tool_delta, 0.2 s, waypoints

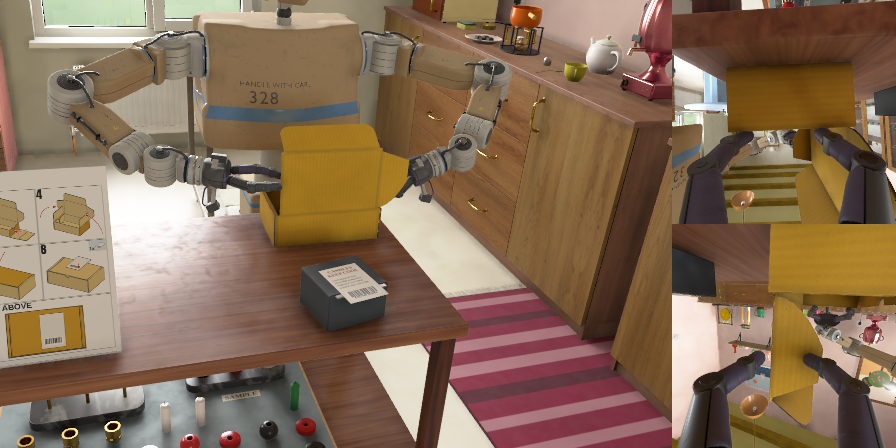R -89 549 1295, 100 7 1, -1 3 100, 43, tips 0 -30 146, 0 30 147. L 118 613 1426, -90 33 -29, 31 -1 -95, 70, tips 0 43 146, 0 -43 147. Base. Camera 1497, 3 44 90, 100 -6 0

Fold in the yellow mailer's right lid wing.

R499501511500500500477t500512500i500488500 L512499504500502499503t500504500i500500501 B500500500
